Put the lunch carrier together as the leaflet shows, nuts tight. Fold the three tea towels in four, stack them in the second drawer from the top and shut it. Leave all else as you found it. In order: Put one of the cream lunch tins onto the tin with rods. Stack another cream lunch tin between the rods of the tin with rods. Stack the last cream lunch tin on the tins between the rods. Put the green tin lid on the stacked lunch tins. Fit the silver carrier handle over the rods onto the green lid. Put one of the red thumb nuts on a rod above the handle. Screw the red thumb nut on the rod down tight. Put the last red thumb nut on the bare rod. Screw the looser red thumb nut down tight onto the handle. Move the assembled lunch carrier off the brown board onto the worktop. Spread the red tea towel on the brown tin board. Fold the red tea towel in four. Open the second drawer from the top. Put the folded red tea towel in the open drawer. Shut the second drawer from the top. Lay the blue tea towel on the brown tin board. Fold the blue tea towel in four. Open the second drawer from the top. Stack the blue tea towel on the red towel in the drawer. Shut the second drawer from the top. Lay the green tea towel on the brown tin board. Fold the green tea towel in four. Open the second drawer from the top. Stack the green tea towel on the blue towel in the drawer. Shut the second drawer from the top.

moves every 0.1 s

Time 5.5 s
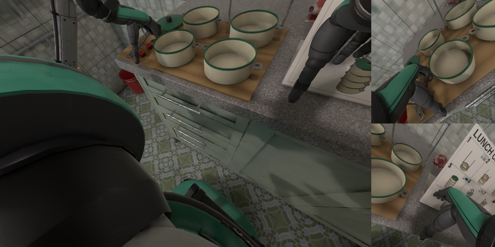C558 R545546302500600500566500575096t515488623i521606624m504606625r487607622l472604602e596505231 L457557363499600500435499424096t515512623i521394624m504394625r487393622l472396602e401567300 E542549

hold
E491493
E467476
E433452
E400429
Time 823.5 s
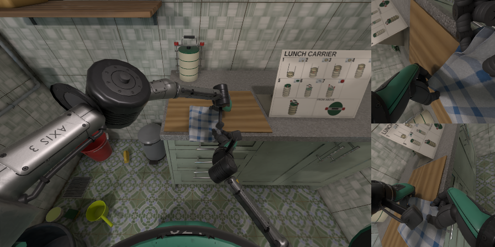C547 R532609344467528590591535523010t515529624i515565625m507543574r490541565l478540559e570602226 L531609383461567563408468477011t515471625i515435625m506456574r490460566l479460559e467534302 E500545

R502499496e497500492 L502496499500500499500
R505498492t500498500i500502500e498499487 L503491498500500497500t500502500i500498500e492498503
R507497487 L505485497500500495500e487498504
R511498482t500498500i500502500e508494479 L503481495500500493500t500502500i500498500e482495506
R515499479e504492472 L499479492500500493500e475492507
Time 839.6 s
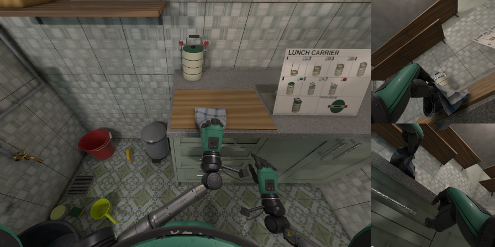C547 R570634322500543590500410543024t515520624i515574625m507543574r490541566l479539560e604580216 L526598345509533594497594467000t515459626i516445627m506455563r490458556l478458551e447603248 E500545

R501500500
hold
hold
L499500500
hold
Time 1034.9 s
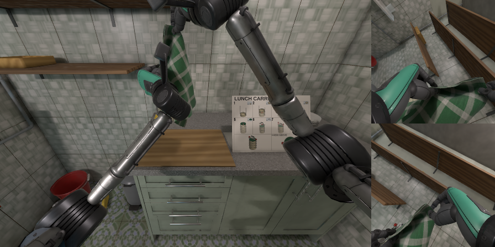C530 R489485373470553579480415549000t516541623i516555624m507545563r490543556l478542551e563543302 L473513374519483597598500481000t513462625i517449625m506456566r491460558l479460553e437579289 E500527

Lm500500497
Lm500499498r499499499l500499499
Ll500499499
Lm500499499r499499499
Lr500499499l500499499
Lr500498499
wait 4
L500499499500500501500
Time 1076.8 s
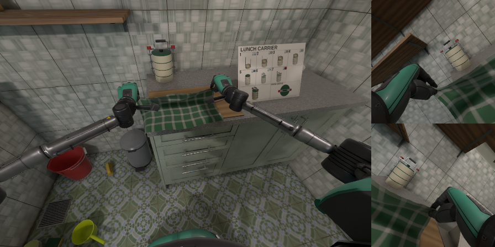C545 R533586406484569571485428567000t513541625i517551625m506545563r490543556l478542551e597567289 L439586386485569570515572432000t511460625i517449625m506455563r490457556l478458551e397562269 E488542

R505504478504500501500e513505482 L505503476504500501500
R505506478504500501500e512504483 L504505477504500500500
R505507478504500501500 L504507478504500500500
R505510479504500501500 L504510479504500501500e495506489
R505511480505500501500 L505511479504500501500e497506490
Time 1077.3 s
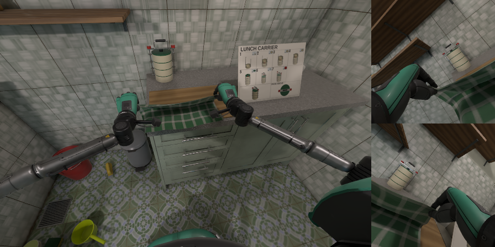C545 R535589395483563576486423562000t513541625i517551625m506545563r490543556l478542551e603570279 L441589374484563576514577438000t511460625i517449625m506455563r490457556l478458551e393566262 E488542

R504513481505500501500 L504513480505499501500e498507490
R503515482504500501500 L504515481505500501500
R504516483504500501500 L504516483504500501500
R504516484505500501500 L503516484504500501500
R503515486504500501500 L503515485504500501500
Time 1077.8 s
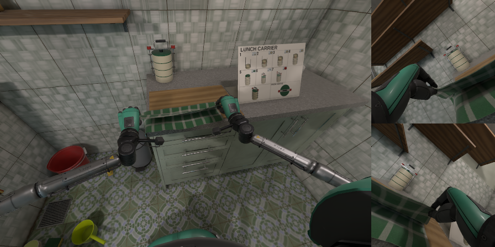C545 R537597385482556581488417555000t513540625i517551625m506545563r490543556l478542551e604576269 L443597365482556581512583445000t511460625i517449625m506455563r490457556l478458551e392571257 E488542

R503512488503500501500 L502512487503499500500
R502507492 L502508491502499500500
R501505495501500500500 L502505495
R500502498501500500500
L500501500
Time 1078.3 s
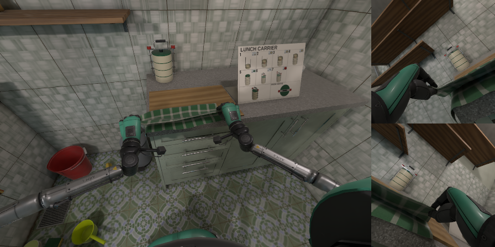C545 R538601381481553583488415552000t513540625i517551625m506545563r490543556l478542551e603578266 L444601360482553582512584448000t511460625i517450625m506455563r490457556l478458551e393574255 E488542

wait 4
R501500500
hold
hold
hold
L500500500501500500500
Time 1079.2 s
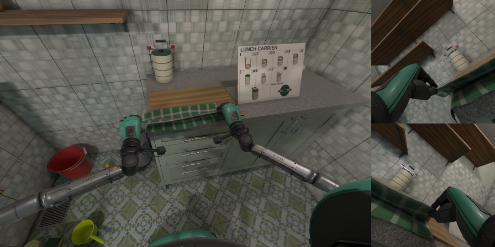C545 R538601381481553583488415552000t513540625i517551625m506545563r490543556l478542551e604578265 L444601360482554582512584448000t511460625i517450625m506455563r490457556l478458551e393574255 E488542

hold
L500500499
hold
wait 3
R501500500 L500501500
R501502500501500500500 L501503499
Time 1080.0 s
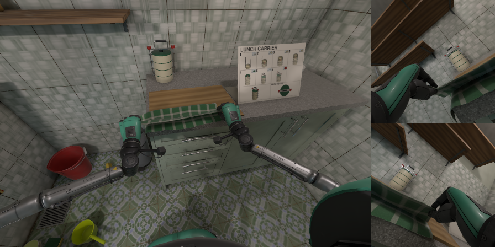C545 R538601381481553583488415552000t513540625i517551625m506545563r490543556l478542551e604578265 L444601360482553583512585449000t511460625i517450625m506455563r490457556l478458551e393574255 E488542

R501505499 L502505498502500501500
R502507498501500500500 L503508497503500501500
R503509498 L503511496503500500500
R503510499502500501500 L504512496503500500500
R503510499 L503511497504500501500
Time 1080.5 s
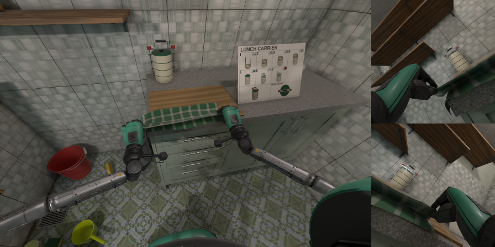C545 R539605381481551584488414550000t513540625i517551625m506545563r490543556l478542551e603580264 L446606359481549585511587452000t511460625i517450625m506455563r490457556l478458551e395577254 E488542

R503509498 L503509497503500501500e504503503
R502505498501500500500 L503507497502500500500
R501503499 L501504499
hold
hold
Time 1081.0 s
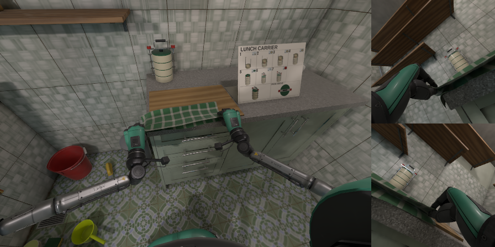C545 R540607380481550584489413549000t513540625i517551625m506545563r490543556l478542551e602580264 L447609358481546587510589455000t511460625i517450625m506455563r490457556l478458551e397578255 E488542

R500500500
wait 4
R500498501t503520492i503482492 L500498500
R500496502t503516494i502487494m500500502r500499502l500499501 L500496501t506484495i503515494m500501503r500501502l500501501
R499495502t502503498i500499499m500499507r500499503l501498505 L499495502t505496498i501501498m500501506r500501503l501501503
R499495502t502500500i500502500m500498508r500498508l500499506 L499495502t505499499i500498500m500502508r500502508l501503506
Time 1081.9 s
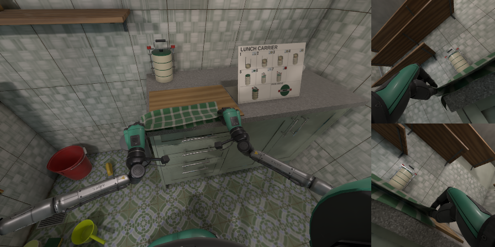C545 R540606381481550584489413549000t513541625i516552626m506544565r490542558l478541552e602580264 L447607358481546587510589455000t511461625i517449625m506456565r490458557l478459552e397578255 E488542

R500496498t502493500i499508500m500500506r500499505l501498507 L500496498t505505500i499491500m500501508r500501505l501502507
R502497493t503497500i500504500m500500506 L501498493t505502500i499495500m500500506
R503498488t502492499i499509499r500500502e509492495 L503499487t503507500i498490500r500500502
R504498484t500490500i499510500m500500502r500500502 L504499483t500510500i498489500r500500502l500500502
R505499480t500488500i499511500r500500502 L504500480t499512500i499489500r500500502l500500501
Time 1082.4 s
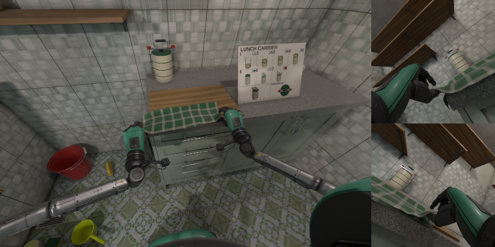C545 R541605376481550584489413549005t516533624i516562625m506543574r490541564l479539559e605577262 L448606354481546587510589455005t516467624i515438625m506456574r490459564l479461559e395578253 E488542

R505500479t499492500r500500502 L504501480r500500502
R504499482 L504501482
R502499487 L503500487r500501501
R501500493 L501501493
hold
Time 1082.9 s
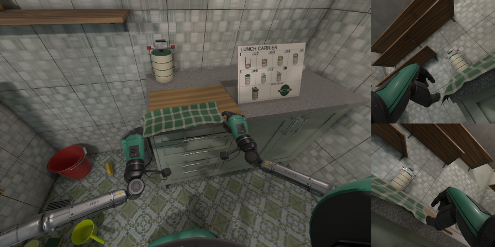C545 R543605368481550584489413549016t515525624i515569625m506544574r490540566l479539559e610573258 L450607346481546587510589455017t515476624i515431625m506456574r490460566l478461560e394579249 E488542

L500500500
hold
hold
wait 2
R500502498 L499499500t500501500i500498500
R499504495 L498499499t500502500i500497500
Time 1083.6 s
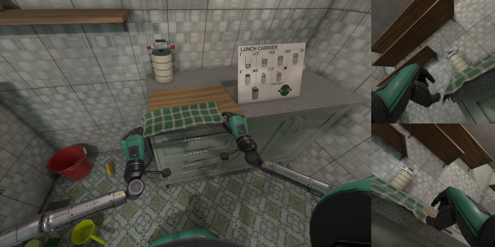C545 R543605368481550584489413549016t515525624i515569625m506544574r490540566l479539559e610573258 L449607346481546587510589455018t515476624i515430625m506456574r490460566l478461560e394579249 E488542

R498507490 L496500497501501501500t500504500i500496500
R497511486499500500500 L495500496501502501500t500503500
R496516483 L493499494500502500500t500504500i500496500
R495519483499500500500 L491499493500503500500i500498500e490491495
R493523486 L489499493501503500500t500504500i500496500
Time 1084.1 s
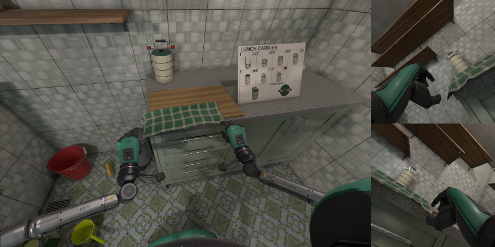C545 R541613360481551584489414550016t515525624i515569625m506544574r490540566l479539559e609575255 L446607343484545588508589456025t515481624i515425625m506456574r490460566l478461560e390576246 E488542

R492525490499500500500 L486499493501503500500t500502500i500498500
R491527494 L485499493501504500500t500504500i500496500
R490527496 L484499494501506500500t500502500i500498500
R489526496 L483499495501507500500t500504500i500497500
R490526496499500499500 L483499495502507500500i500498500
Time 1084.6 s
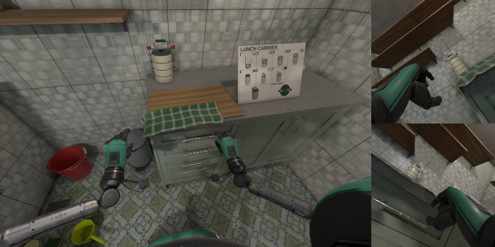C545 R536628357481552583489414551016t515525624i515569625m506544574r490540566l479539559e602583253 L438606340493543590503590457032t515485624i515421625m506456574r490460566l478461560e383570240 E488542

R490527496 L483499496502506500500
R490527496 L484499497501506500500
R490526496 L486498497501505500500
R490526496 L488499498501504500500
R491523497 L490500498500504500500
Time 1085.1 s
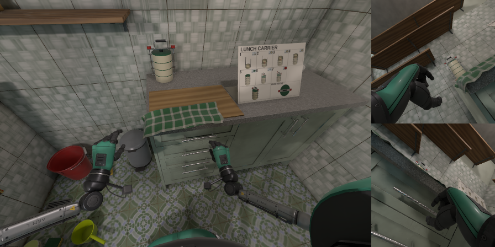C545 R531642355481552583488415551016t515525624i515569625m506544574r490540566l479539559e594590254 L430605338502541591499591459033t515487624i515420625m506456574r490460566l478461560e378564235 E488542

R493519497 L492499498500503500500
R495513498499500500500 L495499499501502500500
R497508498 L497500500
R499504499 L499500500
hold
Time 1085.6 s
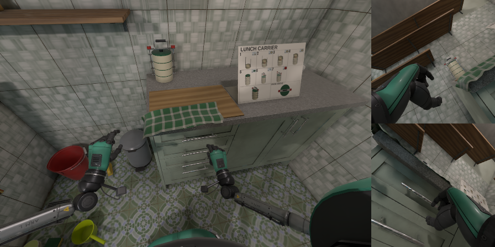C545 R529648354481553583488415552016t515525624i515569625m506544574r490540566l479539559e590593255 L428605338504541591498591459033t514487624i515420625m506456574r490460566l478461560e377562234 E488542

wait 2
L500500501
L500502504499500501500
L500505510497500503500
L500508516495500506500
L499512523493500508500e505506508
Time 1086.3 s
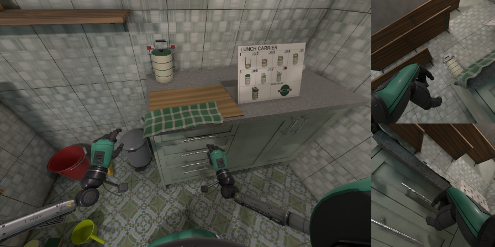C545 R529648354481553583488415552016t515525624i515569625m506544574r490540566l479539559e590593255 L428608342502544590494589456033t514487624i515420625m506456574r490460566l478461560e378563236 E488542

L498515529491501509500e507510509
L497517532490502510500e509511510
L497518534488502511500e511513512
L497518536487503510500e513514513
L498518535486505509500e514516513
